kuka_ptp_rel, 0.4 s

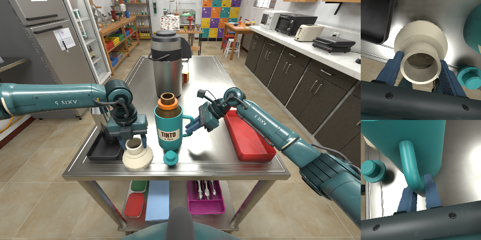R joints 54 25 -48 78 -92 75 -52, 540 -34 977, 2 71 -70, 100 -2 0, 14. L joints 96 40 -104 104 -88 79 69, 454 162 980, 1 0 -100, 11 -99 0, 58. Torso joints 446. Base. Head 0 40. Camera 114 0 1383, 76 0 -65, 0 -100 0

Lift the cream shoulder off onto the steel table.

R: GRIP(6.7)
L: PTP_REL {A1 0.01, A2 -0.14, A3 -0.47, A4 -0.14, A5 0.01, A6 -0.39, A7 -0.03}
L: GRIP(72.0)
